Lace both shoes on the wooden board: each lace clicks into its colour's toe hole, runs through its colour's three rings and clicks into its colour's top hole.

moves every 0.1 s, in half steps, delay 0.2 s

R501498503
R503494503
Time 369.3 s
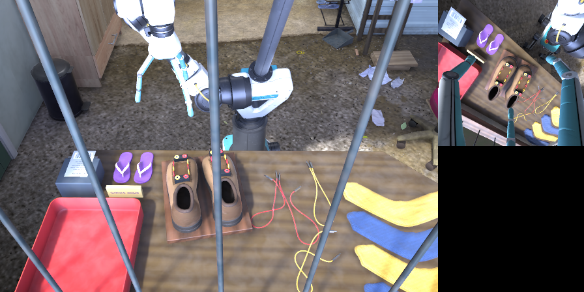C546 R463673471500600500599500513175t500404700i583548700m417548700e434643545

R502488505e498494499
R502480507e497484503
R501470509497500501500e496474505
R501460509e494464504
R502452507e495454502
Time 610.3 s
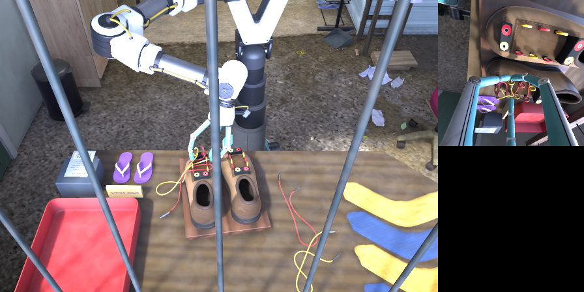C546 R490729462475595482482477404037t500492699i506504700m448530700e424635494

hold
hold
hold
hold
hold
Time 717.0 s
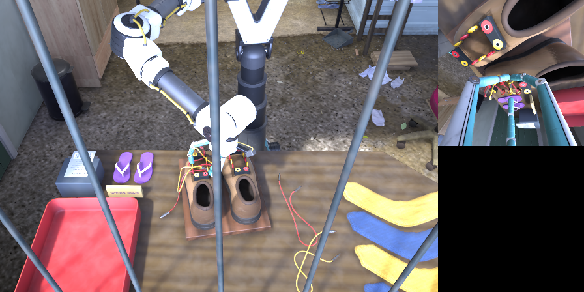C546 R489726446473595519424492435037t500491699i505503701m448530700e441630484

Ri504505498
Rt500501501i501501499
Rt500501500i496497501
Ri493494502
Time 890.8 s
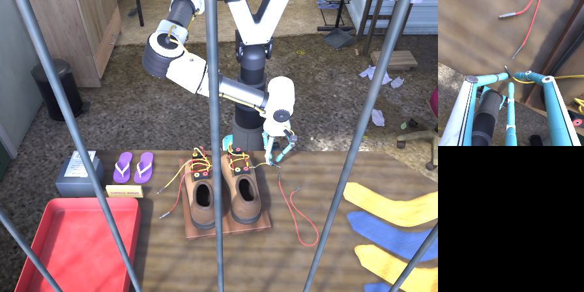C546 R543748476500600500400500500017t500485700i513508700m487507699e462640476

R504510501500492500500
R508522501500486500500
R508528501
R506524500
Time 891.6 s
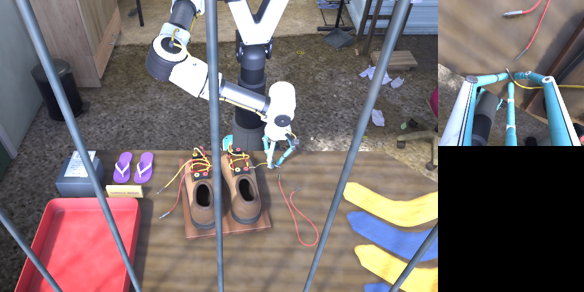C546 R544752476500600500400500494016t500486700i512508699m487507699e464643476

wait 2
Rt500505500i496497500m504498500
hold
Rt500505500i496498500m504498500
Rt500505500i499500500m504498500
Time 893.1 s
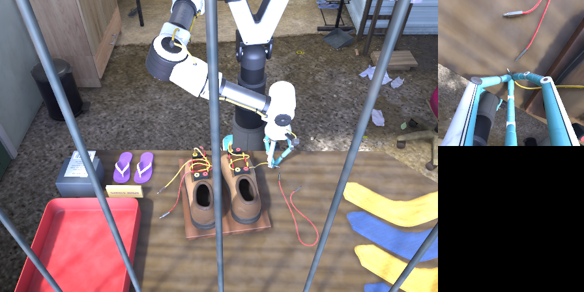C546 R544753476500600499400500494001t500495699i509505699m495502699e464643476

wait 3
R499496502
R499484502
R499468502
R501456503t500506498
R503458503
R503472503
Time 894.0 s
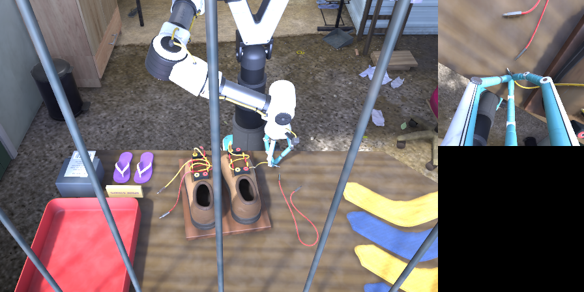C546 R544750475500600499400500494001t500495699i508505699m495503699e463641476

hold
hold
hold
hold
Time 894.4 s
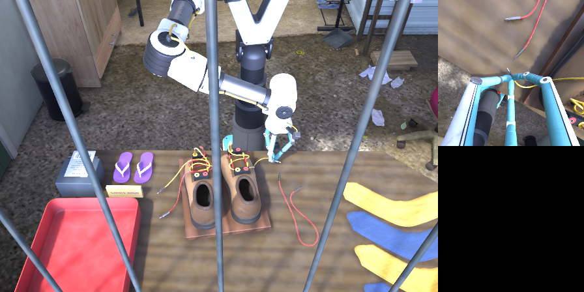C546 R544746476500600499400500494001t500495699i508505699m495503699e462639476

hold
R501478498
R498454493
R493426474
R490408455500502500500
R485398439500504500500e469446509
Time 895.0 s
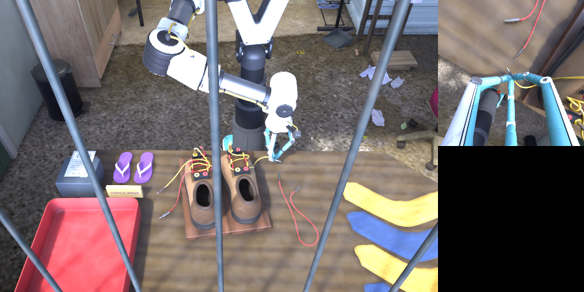C546 R544741475500600499400500494001t500495699i508505699m495503699e461636476

R483394429e470448510
R481392426500504500500e476448508
R481394426502504501500e481452510
R481392426500506500500
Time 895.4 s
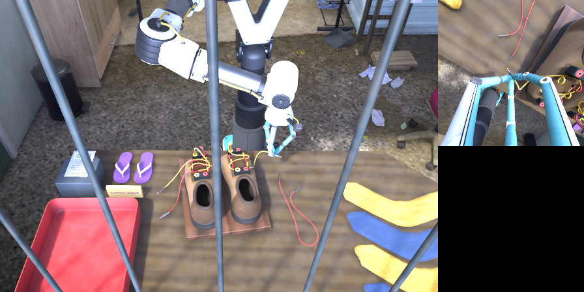C546 R541725464500600499400500496001t500495699i508505699m495503699e456627478

R481392428
R479394434500504500500
R471396442500504500500
R454406463500504500500
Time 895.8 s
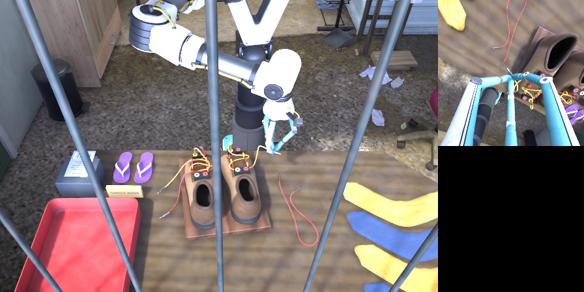C546 R538707451500600500400500498001t500495699i508505699m495503699e454619479

R438414489499504502500
R425418512499504502500
R421422527499504502500
R422420536500506500500
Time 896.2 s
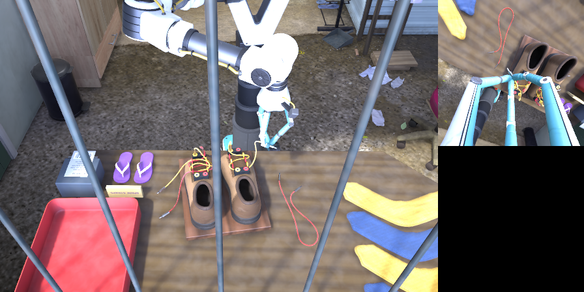C546 R530692445500600500400500501001t500495699i508505699m495503699e447614483

R423420543e425470548
R427422551500504500500
R427430562502504501500
R427448583502504501500t500507498i493495497m508494496
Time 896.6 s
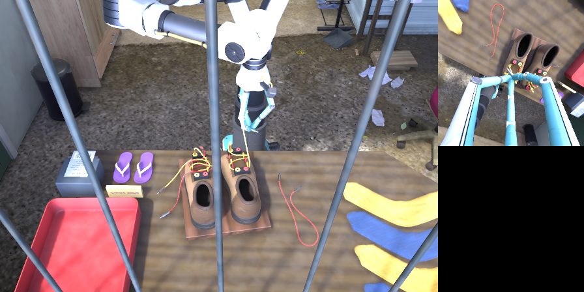C546 R516679451500600499400500504000t500495699i506504698m496503699e434608491

R425464600502504501500t500508497i492494496m510494495
R426478613501504503500t500509497i490494496m511493495
R431484611501504503500t500510496i489493495m512492494e417512575
R446490590502504501500t500511496i488492495m513491494e433510566
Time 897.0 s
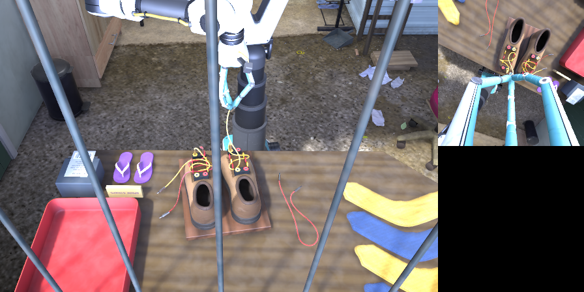C546 R503670464501600500400501506000t500495699i506504698m496503699e420608501

R462492565
R481496538502502501500
hold
hold
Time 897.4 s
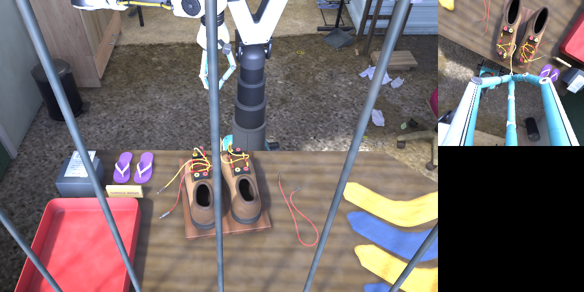C546 R493669478501600500400501508000t500496699i506505698m496503699e412609510

hold
hold
hold
hold
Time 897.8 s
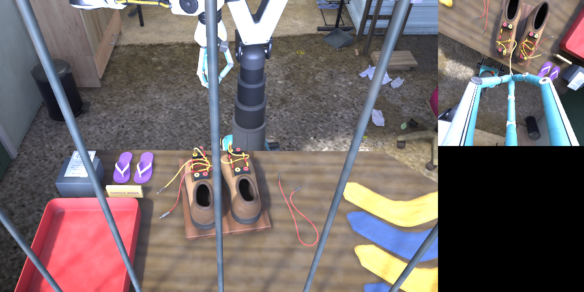C546 R493669479500600500400500508000t500496699i506505698m496503699e412609510

hold
hold
hold
hold
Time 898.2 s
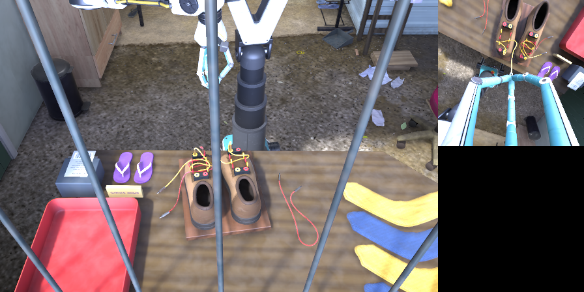C546 R493669479500600500400500508000t500496699i506505698m496503699e412609510

hold
hold
R501510509
R502526518500502500500
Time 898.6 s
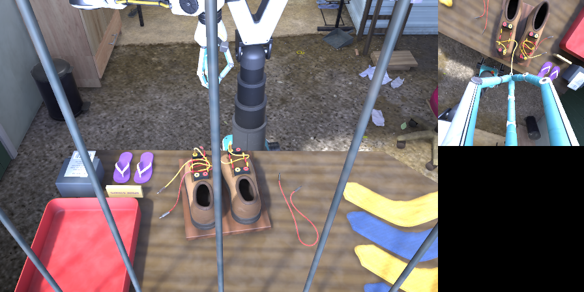C546 R493669479500600500400500508000t500496699i506505698m496503699e412609510

R501558535500504500500
R500584549500506500500
R500606560500506500500
R500614560500506500500
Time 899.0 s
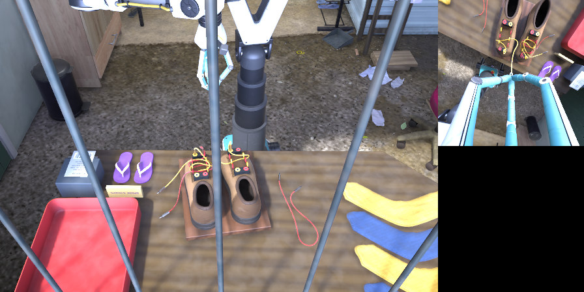C546 R493675482500600500400500509000t500496699i506505698m496503699e410613511

R504616540e481544510
R506612513500500500500e494538498
R509604476500494500500e506530485
R514596447499490502500
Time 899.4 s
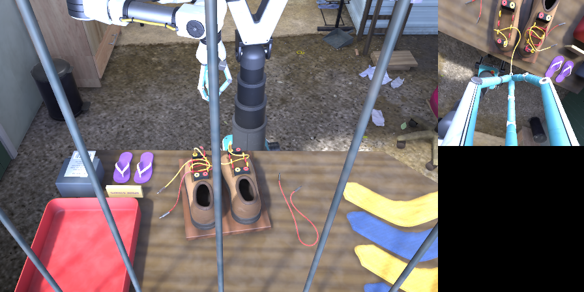C546 R492694490500600500401500512000t500496699i506505698m496503699e408620512

R520578433495484507500
R526560428492482514500
R533536436488478525500
R538518440485476533500
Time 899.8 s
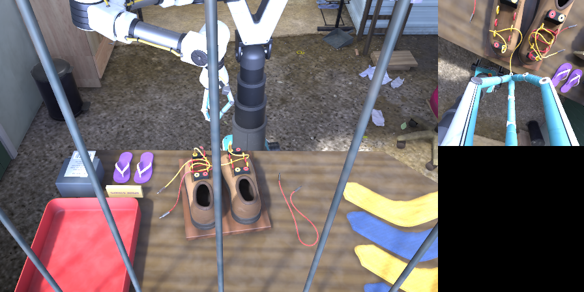C546 R494710482497600500400498506000t500496699i506505698m496503699e414623504

R543506444484474541500
R543502446485474544500
R543500446486474546500
R540502447487476544500
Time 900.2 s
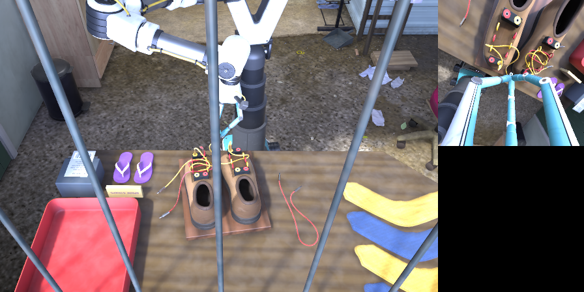C546 R499714471479597491403479493000t500496699i506505698m496503699e433620489

R540506451489474541500e625482450
R538512457491472535500e611490462
R537520465491470524500
R534526473494468515500
